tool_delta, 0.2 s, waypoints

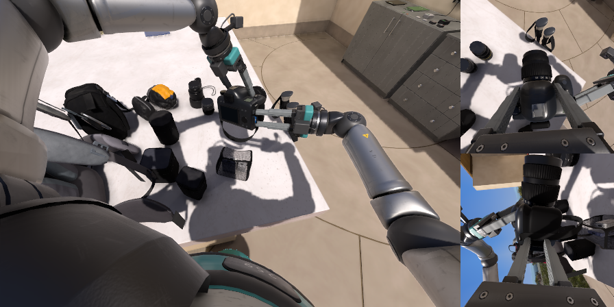R 88 347 367, -94 17 30, 10 96 -26, 28. L 32 319 460, 40 90 16, 78 -24 -58, 72. Camera 652, 0 82 57, 100 0 0

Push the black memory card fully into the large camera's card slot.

R499500500500500500507 L500501496499500500490
